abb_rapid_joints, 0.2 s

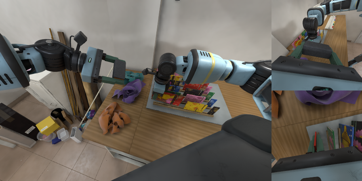R joints 106 54 -86 110 82 -83 1, 490 -251 75, 6 8 -100, 82 -58 0, 3. L joints 135 23 -111 90 -1 40 -106, 494 -81 281, -21 -91 -36, -88 34 -33, 74. Torso joints 403. Base. Camera 190 -27 507, 64 -23 -73, -34 -94 0
T_ROB_R: MoveAbsJ [106.4,54.1,-85.6,109.9,82.4,-82.5,1.0], vmax, fine, tool0;
T_ROB_R: g_MoveTo 3.3;
T_ROB_L: MoveAbsJ [134.6,23.4,-111.0,89.9,-0.9,40.3,-106.2], vmax, fine, tool0;
T_ROB_L: g_MoveTo 74.1;
Set_torso [402.6];
Set_base [0.0,0.0,0.0];

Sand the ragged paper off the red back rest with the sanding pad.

T_ROB_R: MoveAbsJ [106.4,54.1,-85.6,109.9,82.4,-82.6,1.0], vmax, fine, tool0;
T_ROB_R: g_MoveTo 0.0;
T_ROB_L: MoveAbsJ [133.8,23.6,-111.7,91.1,4.3,38.8,-103.0], vmax, fine, tool0;
T_ROB_L: g_MoveTo 64.2;
Set_base [-0.1,0.1,0.0];
